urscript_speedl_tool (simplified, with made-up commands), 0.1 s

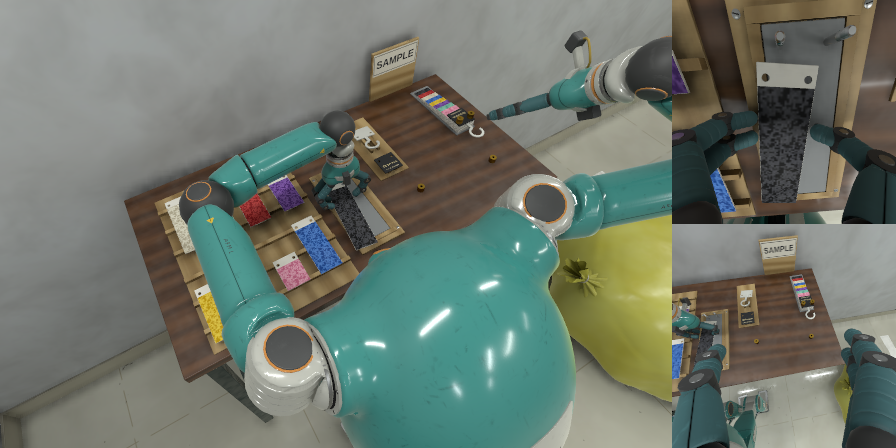R 340 480 584, -23 73 64, 93 -4 37, 126, tips 0 -75 146, 12 74 147, -12 74 147. L -4 790 609, 3 100 0, 92 -3 38, 53, tips 0 35 133, 12 -34 134, -12 -34 134. Base. Camera 811, -2 83 56, 100 3 0

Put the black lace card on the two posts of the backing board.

right: speedl(in_tool([0.000, 0.000, 0.000, 0.00, 0.00, 0.00]), a=5)
right: rq_move(0)
right: set_thumb([0.000, 0.000, 0.000])
right: set_index([0.000, 0.000, 0.000])
right: set_middle([0.000, 0.000, 0.000])
left: speedl(in_tool([-0.004, 0.001, 0.012, 0.00, 0.00, 0.00]), a=5)
left: rq_move(148)
left: set_thumb([0.000, 0.000, 0.000])
left: set_index([0.000, 0.000, 0.000])
left: set_middle([0.000, 0.000, 0.000])
set_base([0.000, 0.000, 0.00])
